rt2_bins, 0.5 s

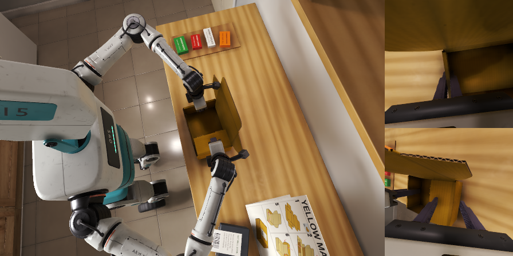R 494 -87 945, 8 47 -88, 0 -88 -47, 70. L 490 138 888, 8 1 -100, 1 -100 -1, 9. Base. Camera 410 -283 1852, 1 33 -94, 96 -26 -8

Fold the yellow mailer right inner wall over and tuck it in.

0 129 143 122 58 127 129 115 128 128 128 128 128 128 255 128 128 128
